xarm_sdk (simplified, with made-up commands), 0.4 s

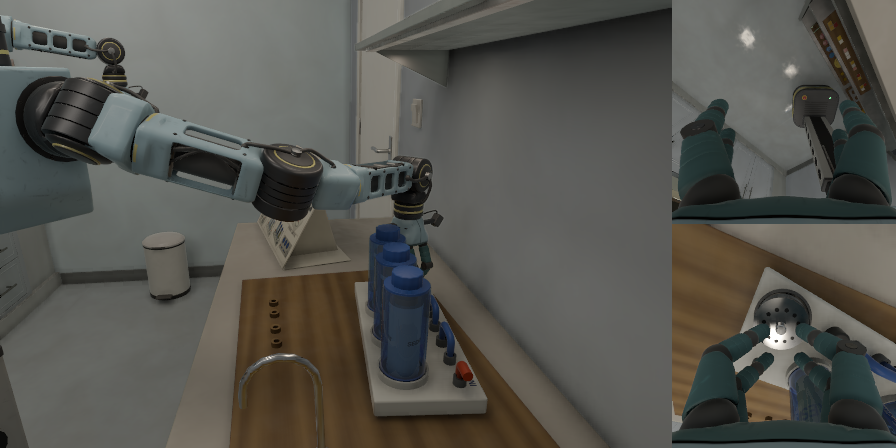R 529 -510 76, 0 0 -100, -45 -89 0, 25, tips 18 -22 131, 19 20 131, -19 19 131, -19 -20 131. L 447 319 325, 0 0 -100, 0 -100 0, 112, tips 19 66 131, 19 -66 131, -19 -66 131, -19 66 131. Base. Camera -249 -842 470, 79 52 -32, 55 -84 0
right.set_servo_cartesian([529.0, -510.2, 76.4, 179.9, 0.1, -26.6])
right.set_gripper_position(191)
right.move_thumb(18.5, -21.6, 131.0)
right.move_index(18.6, 19.7, 130.9)
right.move_middle(-18.6, 19.5, 131.1)
right.move_ring(-18.6, -19.7, 131.1)
left.set_servo_cartesian([447.3, 319.2, 325.4, 180.0, 0.1, 0.1])
left.set_gripper_position(850)
left.move_thumb(18.6, 66.1, 131.0)
left.move_index(18.6, -66.1, 131.0)
left.move_middle(-18.6, -66.1, 131.0)
left.move_ring(-18.6, 66.1, 131.0)
base.move(0.0, 0.0, 0.0)

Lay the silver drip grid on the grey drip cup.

right.set_servo_cartesian([531.1, -496.2, 97.4, 179.8, 0.2, -26.5])
right.set_gripper_position(143)
right.move_thumb(18.5, -19.3, 130.8)
right.move_index(18.6, 18.1, 130.3)
right.move_middle(-18.6, 18.0, 130.4)
right.move_ring(-18.6, -17.7, 130.5)
left.set_servo_cartesian([447.8, 318.8, 325.3, 179.9, 0.1, 0.1])
